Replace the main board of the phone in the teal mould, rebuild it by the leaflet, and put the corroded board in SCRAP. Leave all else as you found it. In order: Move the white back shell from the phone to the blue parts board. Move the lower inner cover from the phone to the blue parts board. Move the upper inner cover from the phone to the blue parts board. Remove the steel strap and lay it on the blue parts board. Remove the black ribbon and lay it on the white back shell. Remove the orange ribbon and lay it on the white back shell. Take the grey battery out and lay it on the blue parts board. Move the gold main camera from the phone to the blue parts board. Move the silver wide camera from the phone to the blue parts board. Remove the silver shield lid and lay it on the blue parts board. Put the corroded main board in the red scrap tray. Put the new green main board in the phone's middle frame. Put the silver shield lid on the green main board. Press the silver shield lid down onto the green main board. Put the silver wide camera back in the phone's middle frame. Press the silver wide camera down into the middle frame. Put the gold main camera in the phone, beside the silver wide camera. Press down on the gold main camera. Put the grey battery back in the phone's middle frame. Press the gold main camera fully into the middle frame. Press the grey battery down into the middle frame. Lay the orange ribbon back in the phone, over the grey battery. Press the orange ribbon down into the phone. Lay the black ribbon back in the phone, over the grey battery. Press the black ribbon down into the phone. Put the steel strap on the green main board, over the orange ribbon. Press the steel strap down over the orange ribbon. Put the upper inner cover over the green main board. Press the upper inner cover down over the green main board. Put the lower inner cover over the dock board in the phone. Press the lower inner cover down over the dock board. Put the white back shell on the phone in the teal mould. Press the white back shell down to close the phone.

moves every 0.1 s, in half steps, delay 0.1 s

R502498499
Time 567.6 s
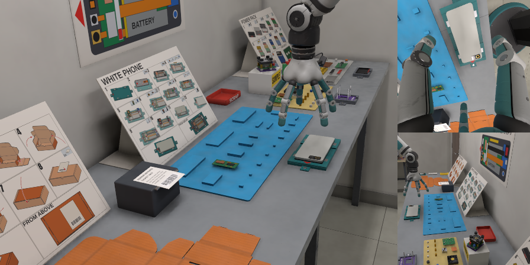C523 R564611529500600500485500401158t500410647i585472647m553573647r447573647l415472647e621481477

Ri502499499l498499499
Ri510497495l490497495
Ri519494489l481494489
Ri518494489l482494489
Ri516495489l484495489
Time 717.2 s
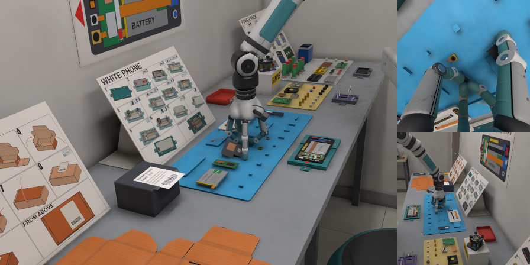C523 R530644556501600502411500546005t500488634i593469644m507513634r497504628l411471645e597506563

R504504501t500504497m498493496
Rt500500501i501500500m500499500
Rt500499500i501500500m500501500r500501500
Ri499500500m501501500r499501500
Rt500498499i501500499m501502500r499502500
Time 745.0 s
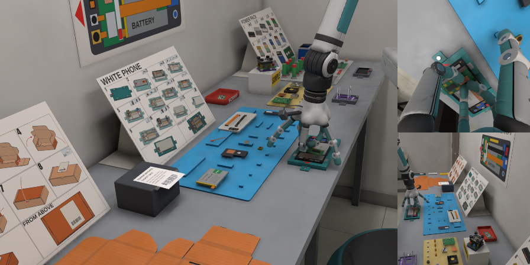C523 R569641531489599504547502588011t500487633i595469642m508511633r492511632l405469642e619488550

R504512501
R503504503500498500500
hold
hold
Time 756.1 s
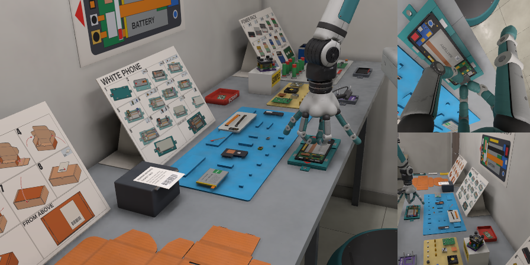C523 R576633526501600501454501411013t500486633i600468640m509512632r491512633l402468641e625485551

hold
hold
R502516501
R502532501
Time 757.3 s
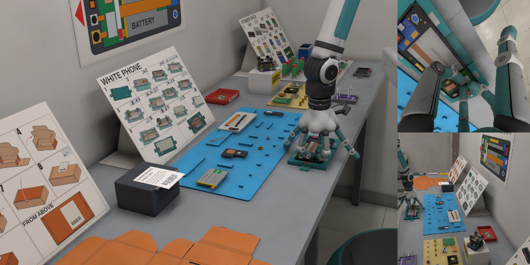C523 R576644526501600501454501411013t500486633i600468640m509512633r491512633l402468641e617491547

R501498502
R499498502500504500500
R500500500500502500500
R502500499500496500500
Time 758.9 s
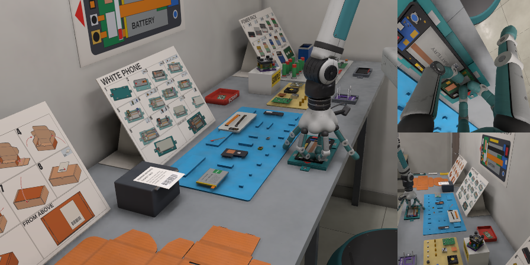C523 R575645526500600500454500411014t500486632i600468640m509512633r490512633l402468641e617491547

hold
hold
Rt500502499i503499498r502498499
Rt500501500i501500499m500499500r501499500
Rt500499500i501500500m500501500r500501500
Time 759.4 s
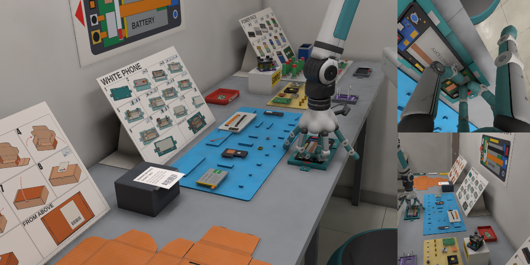C523 R575645526500600500453500412014t500486632i601467639m509512633r490512633l402468641e617491547

Rm501501500r499501500
Rt500498500i498500501
R502496501i499500501m501501500
R502492501
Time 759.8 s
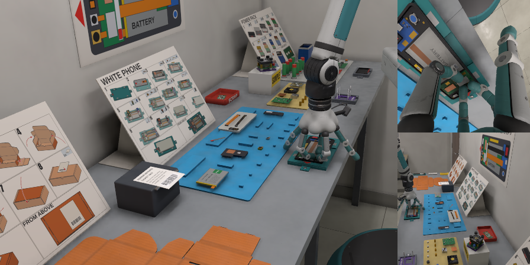C523 R576645526501600500453500412016t500484632i599468641m510513633r490513633l402468641e617491547

R502492501i507498495l494498496
R501492502i506498496r500501500l490497492
R501494502i510497492r501501500l489496492
Ri506498495l491497492
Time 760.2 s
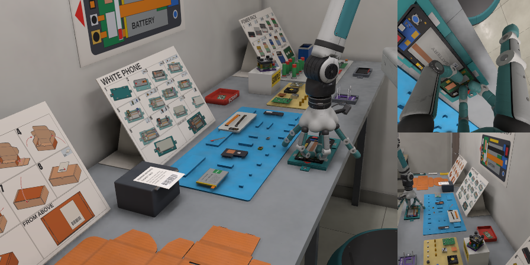C523 R576643526500600500453500412017t500484633i603467638m510514633r490513633l396466636e618490547

Ri506498495l494498495
Ri506498494l497499497
Rt500502500m499498500r501498500
Rt500505500m497496500r503495500
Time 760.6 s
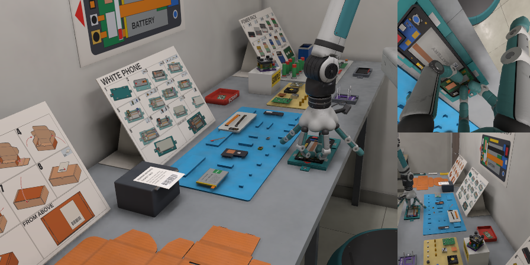C523 R576643526501600500453500412017t500484633i610464632m510514633r490514633l390464632e618490547

hold
Rt500505500m496496499r503495499
Rt500505500m496496499r504495499
Rt500505500m497496500
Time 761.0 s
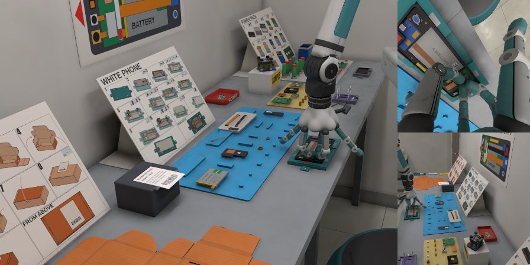C523 R576643526501600500453500412006t500489633i608465633m507509633r493509633l390464631e618490547

Rt500505500m497496500r504496501
Rt500504500m495495501r505496501
Rt500503498m496497497r504497497
R503502503t500506495i499500501m494495494r506495494l503501503
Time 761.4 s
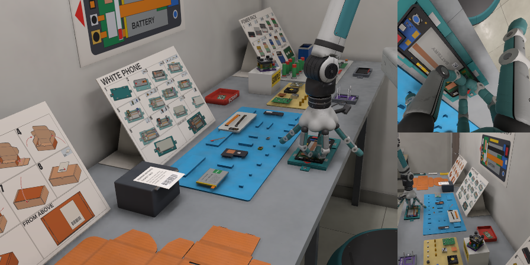C523 R575643526500600500453500412000t500494634i608465633m507506636r494505636l389464631e618490547

R505508506t500504497i497501503m496497495r504497496l505502504
R503508505i498501502
R503508503r504497498
R505510504500500500500t500502498r504498498l498499498
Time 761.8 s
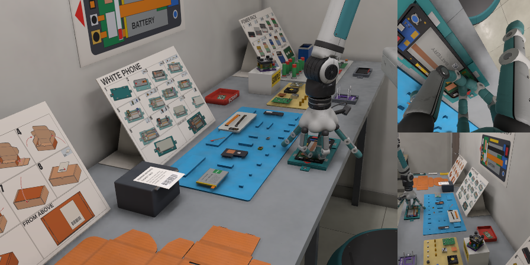C523 R575644526500600500453500412000t500494633i606466635m507506634r494505634l397467638e617491547

R505512506t500506495i501500499m493495495r506495496
R505514506t500514488m489489488r511488489
R505516506t500520480i498500501m485484481r515483482l497499498
Rt500521479i497500502m484483480r515483481l499500499
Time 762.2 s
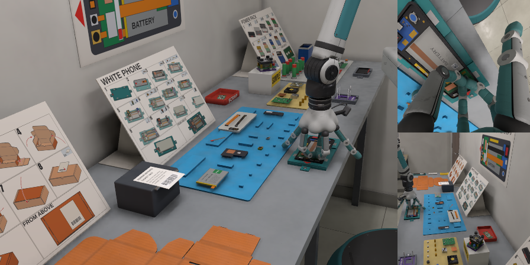C523 R575644526500600500453500412000t500495632i605466637m507505632r494504632l398467639e617491547

Ri497500502l501500500
Rm485484481r515483482l502501501
Rl505502503
R505512506t500520480m486485482l506502504
R505500506t500513486i504499497m489490487r511489488l501500501
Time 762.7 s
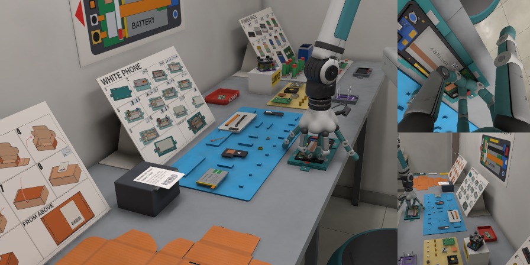C523 R575645526500600500453499412000t500496632i599467641m506504632r494504632l400467639e617491547

R505484506t500499496i511497491m497501496r503500496l491497493
R503458505500502500500t500489500i510497492m503508500r497508500l485495488
R500438506500510500500t500489502i509497493m503509501r496509501l487496489
R490446520500530500500t500491503
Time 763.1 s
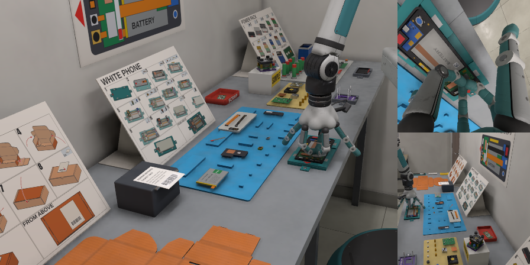C523 R576641527500600500453500412001t500492630i603466637m507506631r494505631l395466636e620488549

R478466533500554500500r498504501
R469484541500566500500i504499496
R469494543499570502500i504499496
R469498543499572502500
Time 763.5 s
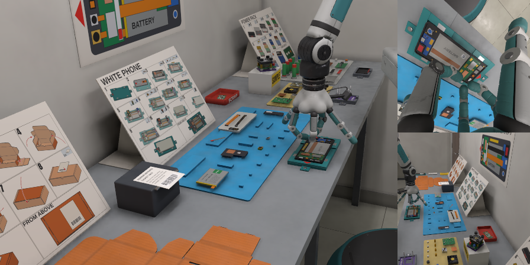C523 R571632533500600500425500434016t500484633i609464633m509513633r491513633l388464629e623485554

R471500544500574500500
R470500545500574500500
R470498545499572502500
R473498544499572502500
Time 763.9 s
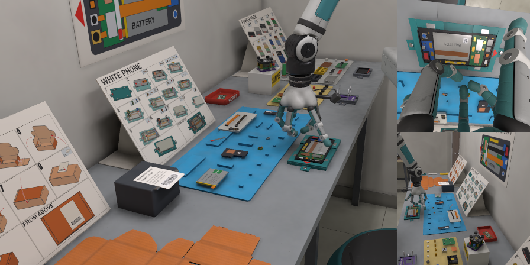C523 R564633542500600500401500484016t500484633i609465633m509513633r491513633l388464629e620486558

R471498544499572502500
R468498545500572500500
R470498545500572500500
R471498544499572502500
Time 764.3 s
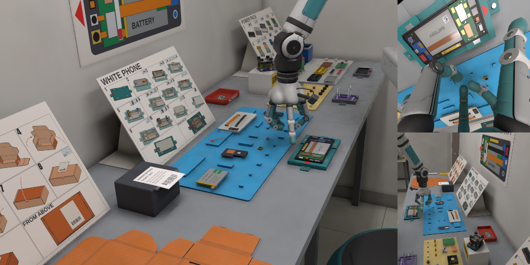C523 R557632552499600499408499539016t500484633i609465633m509513633r491513633l388464629e617487563

R471498544499572502500
R473498542499568502500
R477500537498560499500
R481508528498546499500
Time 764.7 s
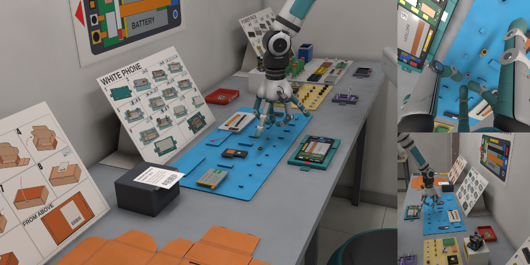C523 R550633561498600500441499581016t500484633i609465633m509513633r491513633l388464629e614489567

R488516519499530502500
R497512510501514502500
hold
hold
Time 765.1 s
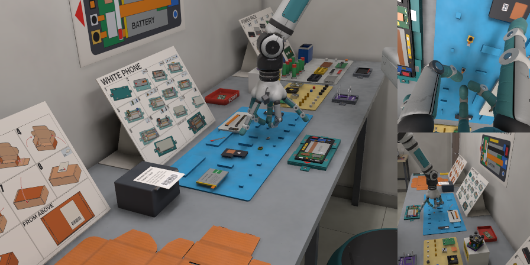C523 R547635565498600499463500593016t500484633i609465633m509513633r491513633l388464629e610491569

hold
hold
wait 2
R502514501
R502530501
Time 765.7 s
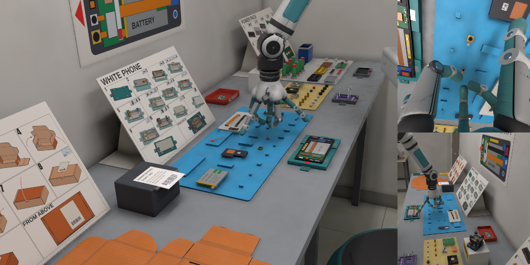C523 R547635565498600500463499593016t500484633i609465633m509513633r491513633l388464629e611491569

R503538503500498500500
R501536502
R502528501
R502518501
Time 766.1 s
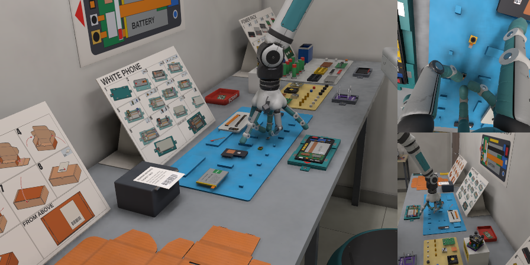C523 R547643565498600500462499592016t500484633i609465633m509513633r491513633l388464629e606496568

R504510501
R501506502
hold
Rl501500501
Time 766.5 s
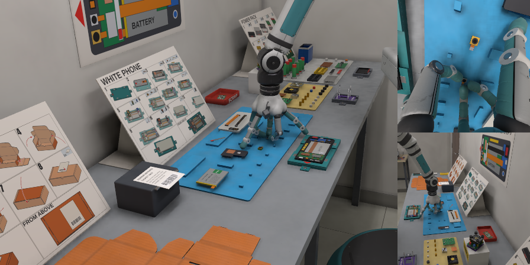C523 R547646565498600500462499592016t500484633i609465633m509513633r491513633l387464629e604497568

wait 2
Rt500504500m498497500r502497500l500500501
Rt500505500m497496500r503496500
Rt500505500m497496500r503496500
Rt500506500m497495500r503496500
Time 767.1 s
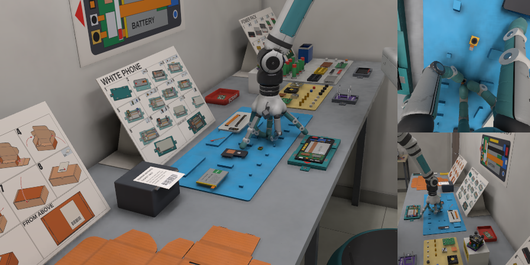C523 R547646565498600500462499592011t500487633i609465633m508511633r492511633l387463629e604498568

Rt500505500m497495500r503496500
Rt500501499m499499499r501499499
Rt500503496i503499497m498497496r502498496l502500501
Rt500504495i499500500m497497495r503497495l505502504
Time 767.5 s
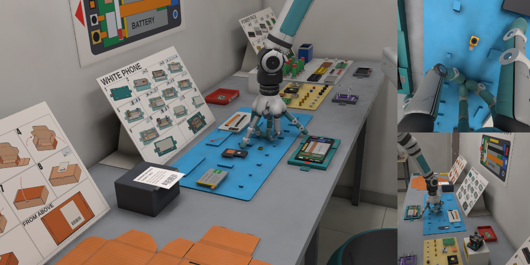C523 R547646565498600500462499592006t500489635i609465633m507509635r493509635l388463630e604497568

Ri497501502r503497497l506502505
Ri496501503m497497497l506502505
R504496501i498501501l506502505
R502494501l506502505
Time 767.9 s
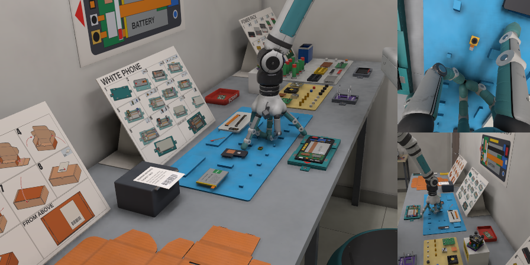C523 R547646565498600500462499592007t500489633i603467638m507509633r493509633l391465632e604498568

R502494501
Ri503499498m498497498r503498498l506502505
R501494502t500503497i505498497m498498498l506502504
R501488502i505498496
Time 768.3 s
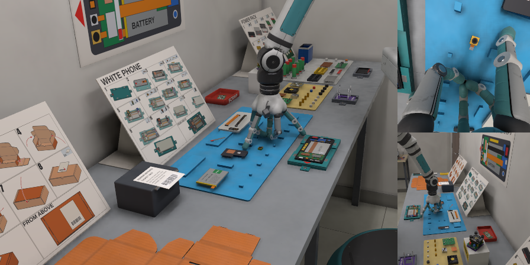C523 R547645565498600500462499592007t500489633i599468641m507509633r493509633l395466636e604497568

R502480501i504499497l503501502
R502472501l502500501
R506460493
R514444479
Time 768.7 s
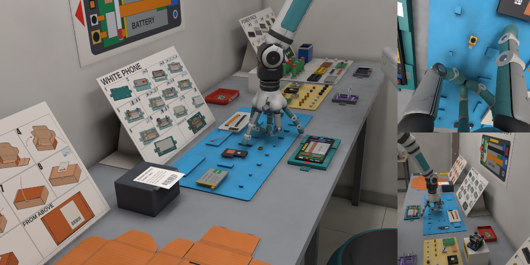C523 R547642565498600500462499592007t500489633i602467639m507509634r493509633l400468639e607495568

R531448451499498498500
R549470418499496498500
R559490398501496498500i502499498r503497497
R562494393501496498500t500504497
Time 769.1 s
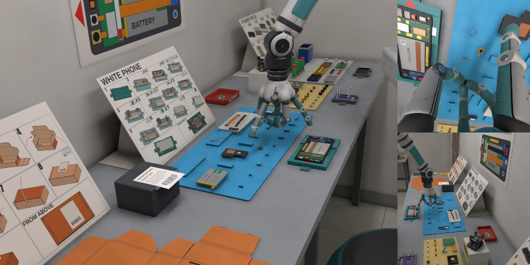C523 R553632554498600499461500592007t500489633i603467638m507509634r493509633l402468640e615488564

R561494397499496498500i501499499l501501501
R557496404499496498500m497497498l503501502
R548500420i501500499l504501502
R536504442498498499500
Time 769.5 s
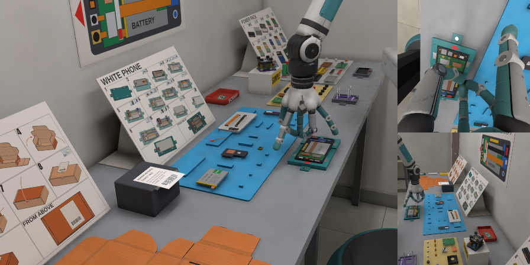C523 R566631531500600500458499591007t500489633i601467639m507509634r493509633l402468641e622486553

R520504466498498499500l502501501
R508502488
R502500499
hold
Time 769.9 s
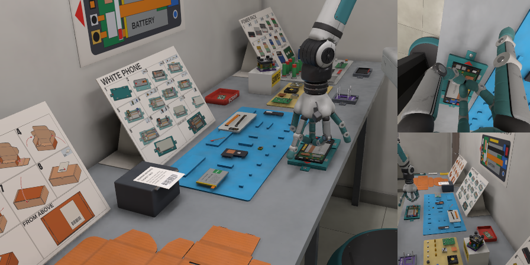C523 R571632523500600500457500590007t500489633i598468641m507509634r493509633l406469642e623486549

hold
hold
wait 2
R502514501
R502532499
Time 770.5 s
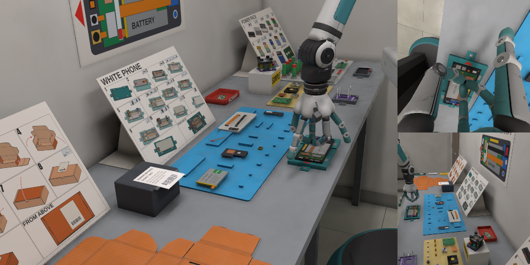C523 R571633523500600500457500590007t500489633i598468641m507509634r493509633l406470642e623486549

R502538499500498500500
R502534499
R504526501
R504518501
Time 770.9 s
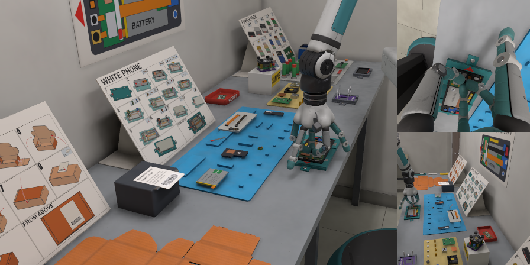C523 R571640522500600500456500590007t500489633i598468641m507509634r493509633l406470643e618490546

R501510502
R501504502
R503502503m498498498r504496496l501500501
R503500503500498500500
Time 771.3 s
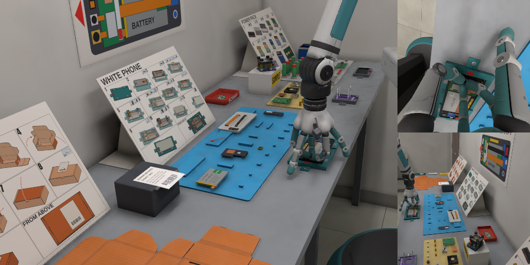C523 R571643522500600500456500590007t500489633i598468641m507509634r493509633l406470643e616492545

R501500502500500500500
R500500500500504500500t500503498m498498499r503497497l499500499
R500498500500502500500i506498496l497499498
R501498498499496502500i507498495l496499497
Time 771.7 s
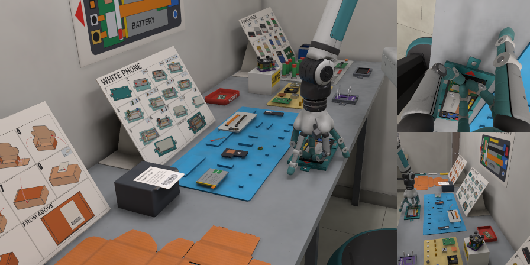C523 R571644522500600500457500590007t500489633i598468641m507509634r493509633l407470643e616492545

R502498499499498502500r504497496
R504498499500504500500t500504497i503499497r504496496
R504498501500502500500i501499499m499497498l501500501
R501500502500498500500l502501502
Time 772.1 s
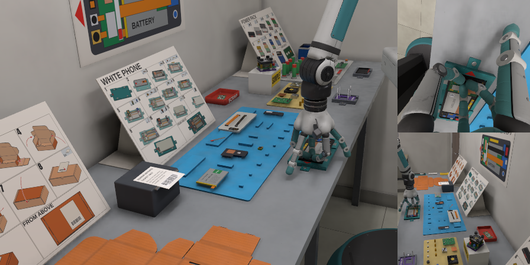C523 R571644522500600500457500590007t500490633i603467638m507510634r493510634l403469641e616492545

Ri501499499r505496495l503501502
R499498502500502500500t500503498r504496496
R500500500500500500500r504496495
R502500499m498497498
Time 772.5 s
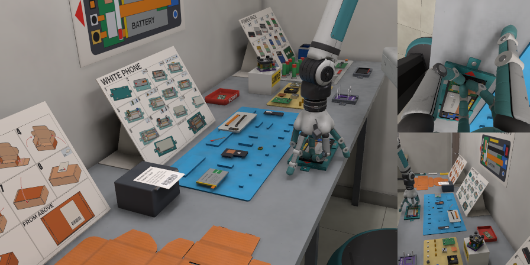C523 R571644522500600500457500590007t500490633i600467640m507510634r493510634l405469642e616492545

hold
hold
hold
R502500501
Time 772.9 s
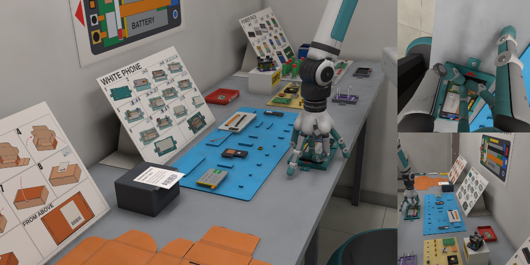C523 R571644522500600500456500590007t500490633i600467640m507510634r493510633l406470643e616492545

hold
hold
Rt500502499i501500499m499499499r503498498
Rt500500499i501500500m500499500r500499500
Rt500499500m500501500r500501500
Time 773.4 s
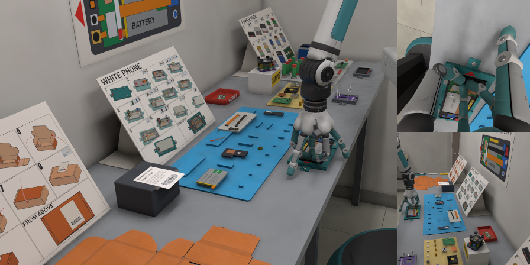C523 R571644522500600500456500590007t500490633i599467640m507510634r492510633l406470643e616492545

Rm501501500r499501500
Rt500498500
Rt500498500i499500501m502502500r499502500
Rt500497500i500500501m503504501r498503500
